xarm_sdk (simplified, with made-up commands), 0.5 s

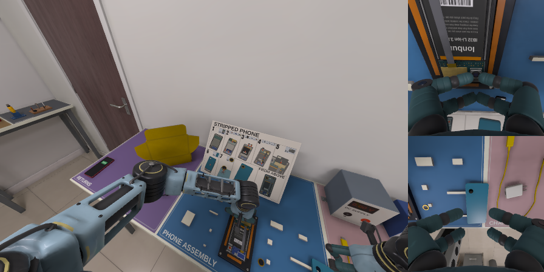R 297 -339 131, 0 1 -100, -20 -98 -1, 36, tips 19 -26 110, 19 26 110, -19 26 110, -19 -26 110. L 434 -63 16, 17 -3 -98, 19 98 0, 6, tips 19 11 109, 19 -11 108, -19 -6 108, -19 7 108. Base. Camera 137 20 645, 77 20 -61, 25 -97 0
right.set_servo_cartesian([297.1, -338.7, 130.8, -179.7, 0.1, -11.4])
right.set_gripper_position(273)
right.move_thumb(18.6, -25.9, 110.2)
right.move_index(18.6, 26.2, 110.4)
right.move_middle(-18.6, 25.7, 110.0)
right.move_ring(-18.6, -25.8, 110.0)
left.set_servo_cartesian([433.9, -63.5, 16.0, 180.0, 10.0, 169.2])
left.set_gripper_position(47)
left.move_thumb(18.6, 10.9, 108.5)
left.move_index(18.6, -11.5, 108.4)
left.move_middle(-18.6, -6.2, 108.2)
left.move_ring(-18.6, 7.2, 108.3)
base.move(0.0, 0.0, 0.0)

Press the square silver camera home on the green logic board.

right.set_servo_cartesian([296.9, -338.8, 130.6, -179.7, 0.1, -11.4])
right.move_thumb(18.6, -26.1, 109.9)
right.move_index(18.6, 26.9, 110.6)
right.move_middle(-18.6, 26.3, 109.9)
right.move_ring(-18.6, -26.3, 109.9)
left.set_servo_cartesian([434.3, -63.9, 27.7, 180.0, 10.1, 169.3])
left.set_gripper_position(97)
left.move_thumb(18.6, 14.9, 108.5)
left.move_index(18.6, -13.7, 108.1)
left.move_middle(-18.6, -13.7, 108.3)
left.move_ring(-18.6, 13.0, 108.5)
base.move(0.1, 0.1, 0.0)
